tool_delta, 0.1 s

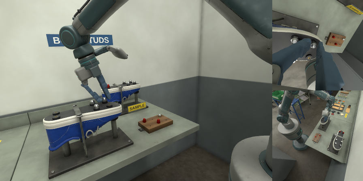R -134 158 549, 29 95 16, 82 -32 47, 20. Camera 353, -2 25 97, 100 7 0

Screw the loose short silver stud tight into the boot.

R501498505500507482500
